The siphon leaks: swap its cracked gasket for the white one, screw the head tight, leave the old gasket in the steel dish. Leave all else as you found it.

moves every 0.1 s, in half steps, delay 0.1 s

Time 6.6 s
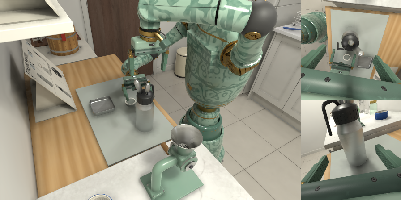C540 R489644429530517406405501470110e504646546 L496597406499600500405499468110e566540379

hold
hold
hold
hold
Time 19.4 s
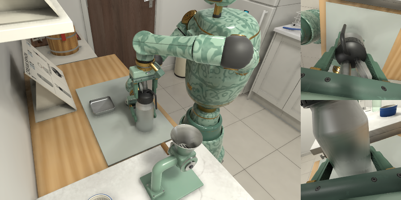C540 R495654404529517406405500470078e509647523 L494625409501600500417501444068e554559370

L498498501499392503500e499504498
L500498500498390501500
L500498500498390501500
L500498500497392502500e501504497
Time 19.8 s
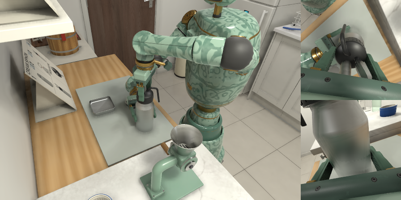C540 R495654404529517406405500470078e509647523 L494625409501600501473501404068e554559370

L500498500497392502500
L499498498498390501500
L500498500497390499500e497500502
L500498500497392499500
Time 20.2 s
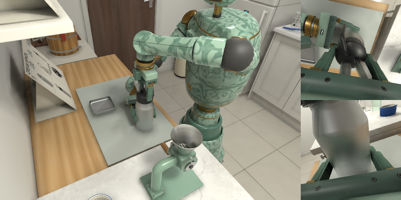C540 R495654404529517406404500470078e509647523 L494625409500600501550501414068e555560369

L500498500497392499500
L502498499497392499500e499504498
L502498499499392498500
L502498499500390500500
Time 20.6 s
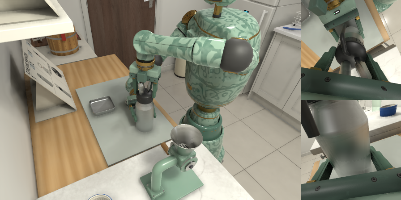C540 R495654404529517406405500470078e509647522 L494625409499600500597500475068e554560369

L500498500500390500500
L500498500500390500500e497504499
L500498500500392500500
L502498499500392500500e501504497
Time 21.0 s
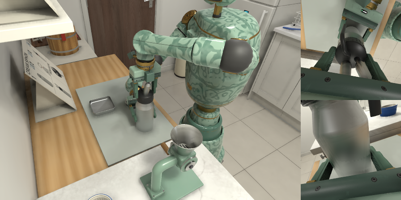C540 R495654404529517406405500470078e509647522 L494625409500600500585500552068e554561369

L503498501500398500500
L501498502500434500500
hold
hold
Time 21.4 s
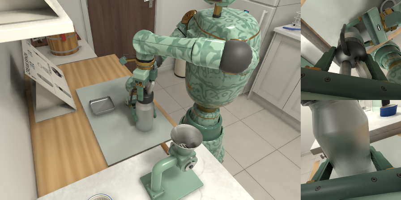C540 R495654404530517406405500470078e509647522 L494624409500600500542500591068e554561369

L503498501500500500500
L503498501500500500540
L502498499500500500540
L500498500500500500528
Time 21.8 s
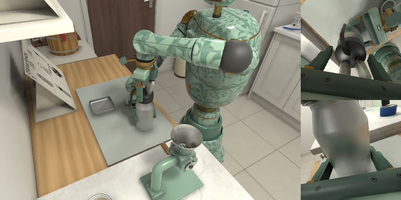C540 R495654404529517406405500470078e509647522 L494624409500600500542500591098e554561369

hold
L501496502
L501484502e500500500
L500470500500502500500
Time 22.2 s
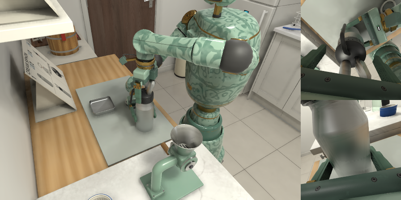C540 R495654404529517406405500470078e509647522 L494624409500600500542500591110e554561369

L500462500500514500500
L500462500500532500500
L500478500500562500500
L501492502500592500500e499496503
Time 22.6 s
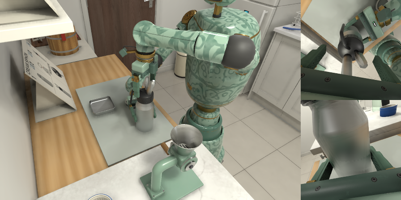C540 R495654404529517406405500470078e509647522 L494616409500600500556500583110e555558370

L501498502499606498500e498500501
L500500500499608498500
L500500500502608499500
L500500500502608499500e502500499
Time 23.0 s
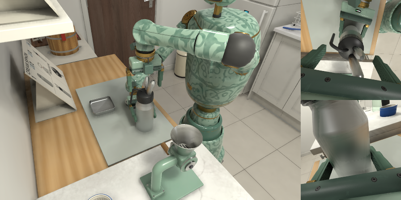C540 R495654404529517406405500470078e509647522 L494616410500600499598500520110e555557370

L502498499500608500500
L502498499500608500500
L501498502500610500500e500500500
L501500502500610500500
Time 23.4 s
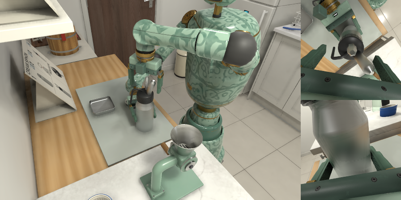C540 R495654404529517406405500470078e509647522 L494616409500600500583500444110e556556370

L500500500499608498500
L500498500499608498500e498500501
L500500500502608499500
L502500499502608499500
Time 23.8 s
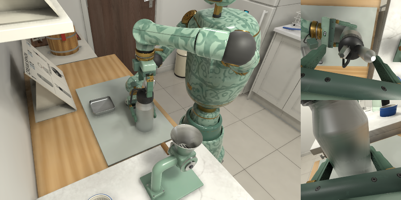C540 R495654404529517406405500470078e509647522 L494616409500600500508500400110e555556370

L503498501500608500500
L501498502500608500500e500500500
L500500500500610500500
L500500500502610499500
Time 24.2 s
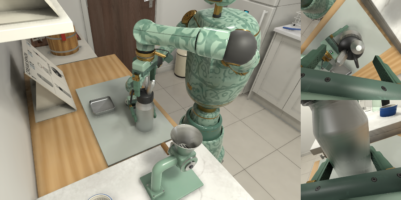C540 R495654404529517406405500470078e509647522 L494616410500600500442500418110e556556371

L500500500501608497500e498500501
L500498500499608498500
L500498500500608500500
L501498502500608500500e502500499
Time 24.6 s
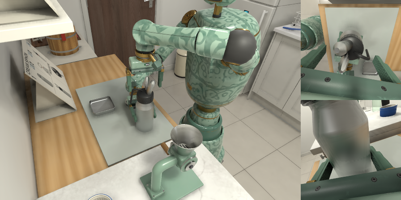C540 R495654404529517406405500470078e509647522 L494616409500600499401500485110e556555371

L501500502502608499500
L500500500501608497500
L500498500500608500500e500500500
L501498502500610500500
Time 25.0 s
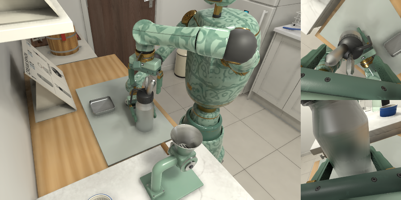C540 R495654404529517406405500470078e509647523 L494616409500600500420500560110e556555371

L503500501501610497500
L500502500499604498500e500500500
L500516500500576500500
L502532499500546500500
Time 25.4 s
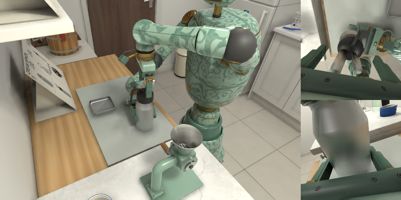C540 R495654404529517406405500470078e509647522 L494617410500600499483501599110e556555371

L502538499500522500500
L501536502
L501522502
L500508500500500500500
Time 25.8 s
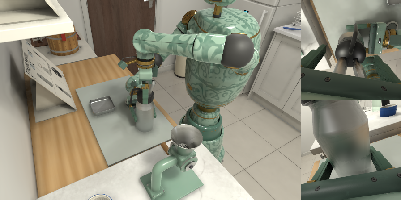C540 R495654404529517406405500470078e509647523 L494624410500600499498501600110e555558370

hold
hold
L501498502500500500460
L501498502500500500460
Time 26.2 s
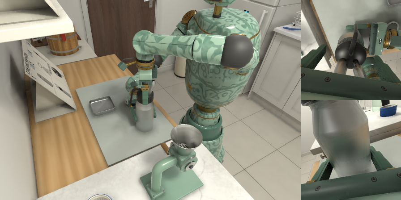C540 R495654404529517406405500470078e509647522 L494625409500600499498501600102e554558370

L503498501500500500460
L502500499500500500460
L500500500500496500490
L501500502500472500490e498508497
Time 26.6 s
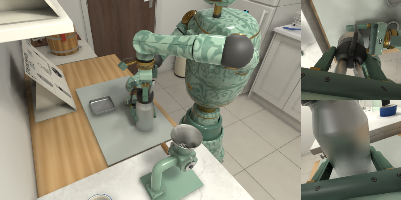C540 R495654404529517406405500470078e509647523 L494625409500600500498500600068e554558370

L501500502500444500490
L500500500500418500500
L501498502498402501500
L501498502498394501500e501504497
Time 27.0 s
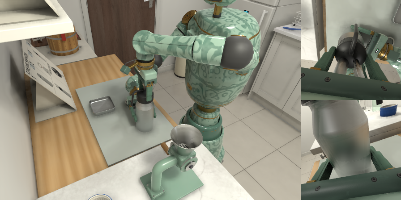C540 R495654404529517406405500470078e509647523 L494625409500600500446500584068e554558370

L500498500498392501500
L502500499501390502500
L503498501501392502500e501504497
L501498502498392501500
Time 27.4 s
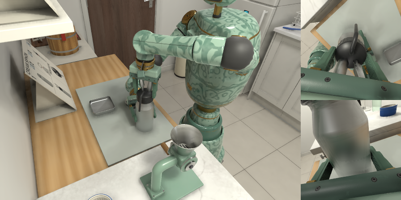C540 R495654404529517406405500470078e509647523 L494624409500600500404500529068e554559370

L500498500498390501500e499504498
L501498502499390503500
L501498502501392502500
L501498502499392503500e499504498
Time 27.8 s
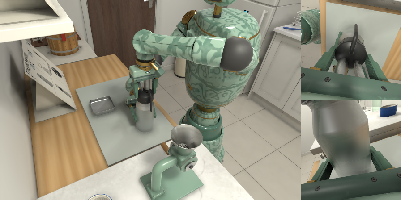C540 R495654404529517406405500470078e509647523 L494624409501600500412500452068e554560369

L500498500499392503500
L500498500499392503500e501504497
L500498500498390501500
L500498500497390502500e497504499
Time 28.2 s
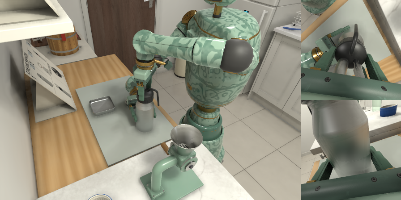C540 R495654404529517406405500470078e509647523 L494624409500600501473501404068e554560369

L500498500497392502500
L500498500498392501500
L502498499497390499500e497504499
L501498502497390499500
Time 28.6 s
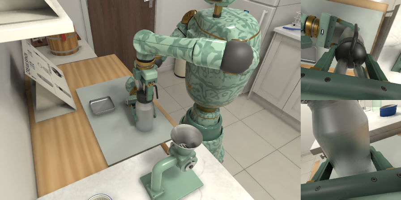C540 R495654404529517406405500470078e509647523 L494624409500600501550501413068e554561368

L500498500497392499500
L502498499497392499500e494506501
L502498499499390498500
L503498501499390498500
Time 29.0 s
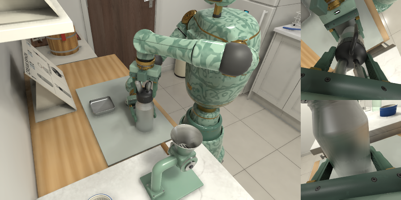C540 R495654404529517406405500470078e509647522 L494624409499600500597501475068e554562368

L501498502499392498500
L501498502499392498500e497504499
L501498502500392500500
L501498502500390500500e498510497
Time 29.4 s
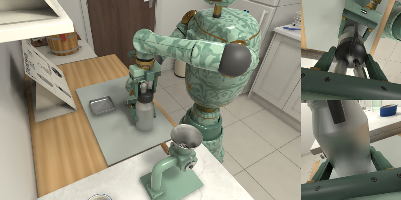C540 R495654404530517406405500470078e509647522 L494624409500600499585501552068e554563368

L501498502500398500500
L500498500500436500500
L500498500501476502500
hold
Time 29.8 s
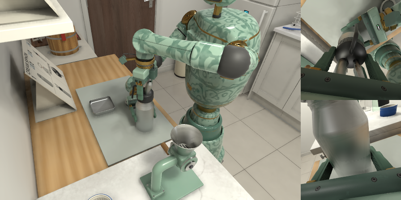C540 R495654404529517406405500470078e509647523 L494624409500600499542500591068e553564368

L501498502500500500500
L501498502500500500540
L501498502500500500540
L501498502500500500531
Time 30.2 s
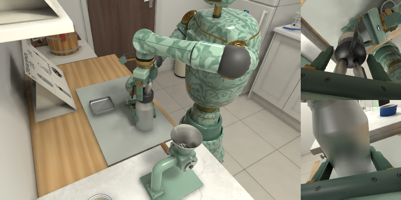C540 R495654404529517406405500470078e509647523 L494624409500600500542500591095e553564367

hold
L502498499
L502484499
L500468500500502500500
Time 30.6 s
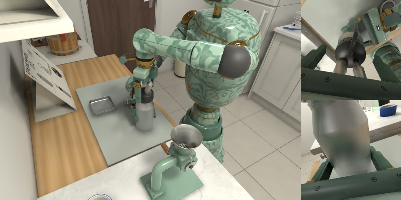C540 R495654404529517406405500470078e509647523 L494623409500600500542500591110e554564367

L501460502500514500500
L501462502500532500500
L500476500500562500500e502490503
L500490500500590500500e501496502
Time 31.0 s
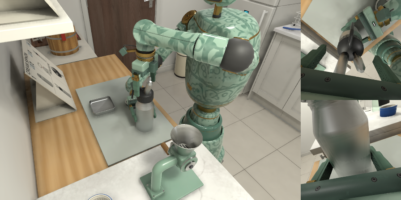C540 R495654404529517406405500470078e509647523 L494615410500600500557500582110e555560369

L502500499501606497500e501496502
L502500499499610498500
L500498500500608500500e501496502
L501498502500608500500
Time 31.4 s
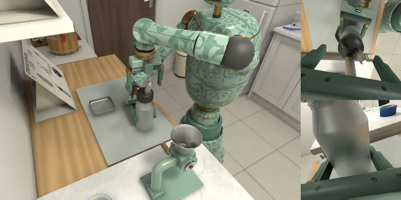C540 R495654404529517406405500470078e509647523 L494615409500600499598500520110e555559369

L500500500502608499500
L500500500500610500500e500500500
L501500502500608500500
L503500501499608498500
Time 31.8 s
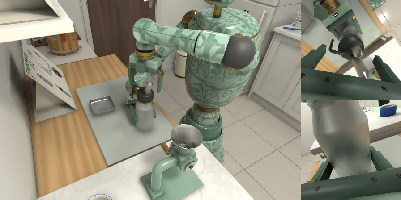C540 R495654404529517406405500470078e509647523 L494615409500600500583500444110e555558370

L500498500499608498500e499496503
L500498500502608499500
L500498500502608499500
L503498501500610500500e501496502
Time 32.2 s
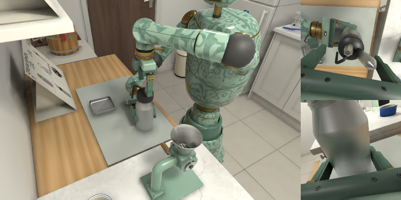C540 R495654404529517406405500470078e509647523 L494615409500600500518500402110e555557370

L501498502500610500500
L500500500502608499500e500500500
L500500500502608499500
L502500499500608500500e500500500
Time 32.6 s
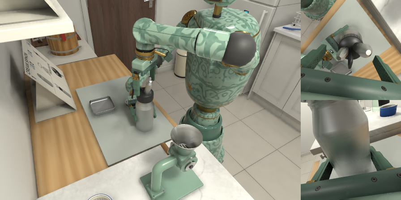C540 R495654404529517406405500470078e509647523 L494615409500600500434500425110e556556370

L502498499500608500500
L501500502500608500500e500500500
L501500502500608500500
L500500500499610498500e498500501
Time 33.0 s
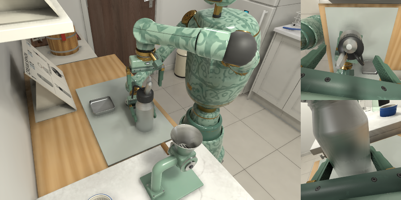C540 R495654404529517406405500470078e509647522 L494615410500600500401500484110e556556370

L500498500501610497500
L501498502501608497500
L501498502500608500500e500500500
L502498499500608500500
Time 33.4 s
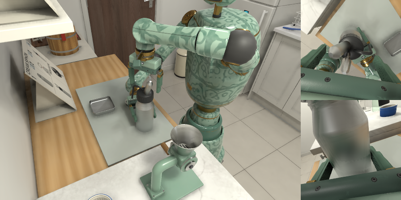C540 R495654404529517406405500470078e509647522 L494615410500600499420501560110e556555371

L502500499502608499500
L500502500502604499500e498500501
L500516500500578500500
L500530500500548500500
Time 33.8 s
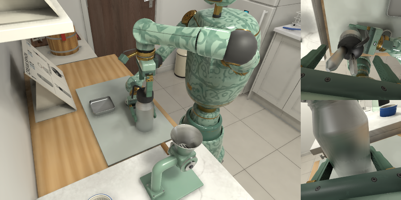C540 R495654404529517406405500470078e509647522 L494616409500600500483500599110e556555371

L503538501500522500500
L503536501
L500522500
L500508500
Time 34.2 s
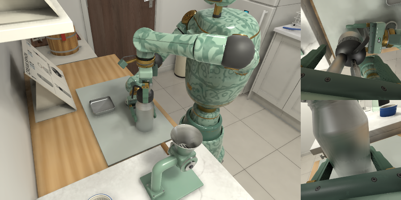C540 R495654404529517406405500470078e509647523 L494623409500600500498500600110e555558370

hold
hold
L501498502500500500460
L501500502500500500460
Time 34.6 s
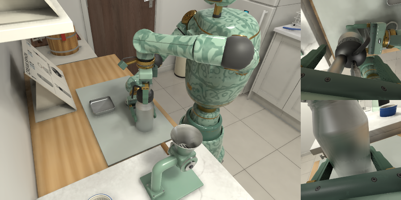C540 R495654404529517406405500470078e509647523 L494624409500600500498500600096e555559370

L501500502500500500460
L503500501499500498460
L502500499497500499490
L502500499498500501490
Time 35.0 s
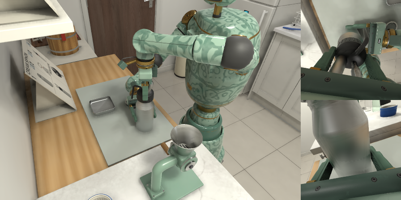C540 R495654404529517406405499470078e509647523 L494624410500600500498500600068e555559370

L502500499498486501490e499504498
L502500499497460499500
L502498499497430499500
L503498501497406499500e497504499
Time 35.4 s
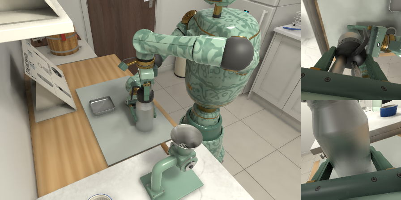C540 R495654404530517406405500470078e509647522 L494624409500600501479499598068e555559369

L503498501497394499500
L503496501497390499500
L503496501497388499500e498500501
L503496501497388499500
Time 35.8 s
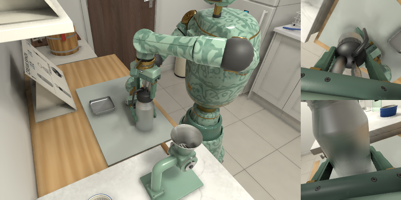C540 R495654404530517406405500470078e509647523 L494623409499600500417499555068e555560369

L503492501499412498500
L503486501499456498500
L501488502
L500492500
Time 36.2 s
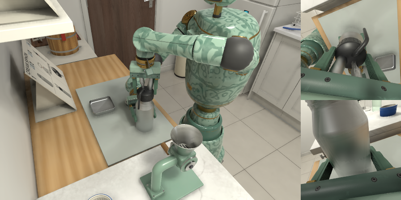C540 R495654404529517406405500470078e509647523 L495622409501600500400501508068e555559369

L500496500
hold
hold
R501500502500500500532 L500470500
L503444498500498500500e511484503
